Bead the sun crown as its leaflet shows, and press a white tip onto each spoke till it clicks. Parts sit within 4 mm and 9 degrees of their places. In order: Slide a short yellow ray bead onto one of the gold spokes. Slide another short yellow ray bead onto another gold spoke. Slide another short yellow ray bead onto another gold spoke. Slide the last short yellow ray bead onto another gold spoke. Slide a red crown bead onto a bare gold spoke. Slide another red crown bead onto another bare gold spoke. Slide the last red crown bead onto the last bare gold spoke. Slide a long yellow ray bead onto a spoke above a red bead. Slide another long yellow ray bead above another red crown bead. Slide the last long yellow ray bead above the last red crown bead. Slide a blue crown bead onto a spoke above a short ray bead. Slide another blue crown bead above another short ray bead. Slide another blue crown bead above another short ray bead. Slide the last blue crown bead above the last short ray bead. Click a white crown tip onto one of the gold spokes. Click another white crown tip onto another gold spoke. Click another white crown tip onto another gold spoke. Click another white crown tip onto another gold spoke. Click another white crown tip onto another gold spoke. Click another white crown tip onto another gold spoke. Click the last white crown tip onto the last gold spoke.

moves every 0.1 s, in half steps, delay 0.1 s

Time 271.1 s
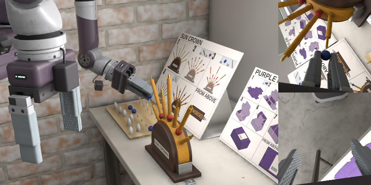C520 R467561377499600500539500592094e441439380 L509598527581545463480581556017e458504541

L503508486
L503508486
L504508484
L504510484
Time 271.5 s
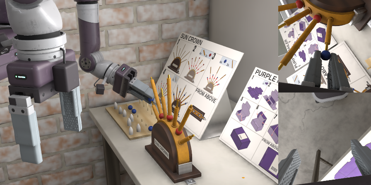C520 R467561377499600500539500592094e441439380 L510600524581545463480581556017e460506540

L502508488
L502502492500500500510
L500500496500500500509
hold
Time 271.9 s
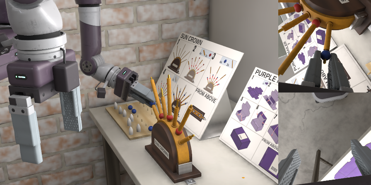C520 R467561377499600500539500592094e441439380 L511601522581545463480581556027e461508539

hold
hold
hold
L486496497
L471492496
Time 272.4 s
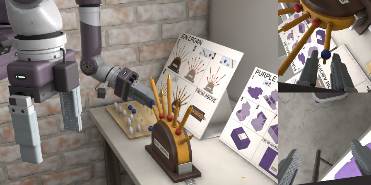C520 R467561377499600500539500592094e441439380 L510601522581545463480581556026e460507540

L448486495
L431486497502498501500
L440496520508492506500
L460510542515486515500
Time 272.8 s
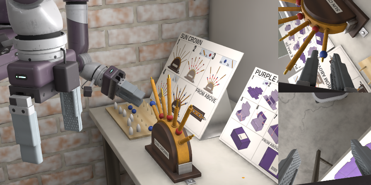C520 R467561377499600500539500592094e441439380 L497600523582548467477579557026e449504542

L477518556519480519500
L486520561521478520500
L490520562523478521500
L490520562523478521500
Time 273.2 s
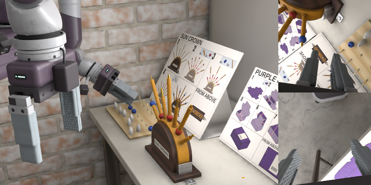C520 R467561377499600500539500592094e441439380 L494604537577562488458565563026e448500542

L489520564523478521500
L488520566523476521503
L487520563522476523500
L486518565524476524500
